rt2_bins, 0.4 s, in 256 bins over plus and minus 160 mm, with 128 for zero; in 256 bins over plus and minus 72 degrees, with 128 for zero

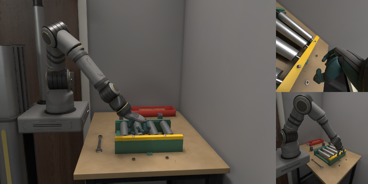R 429 -238 100, 7 6 -100, 98 -18 6, 16, tips 14 18 91, 14 58 91, 5 37 62. Base. Camera 342 -1092 465, 9 97 -21, 100 -9 1

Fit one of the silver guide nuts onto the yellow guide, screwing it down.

0 114 115 123 123 131 173 211 128 128 128 128 128 128 128 128 129 128 128 128
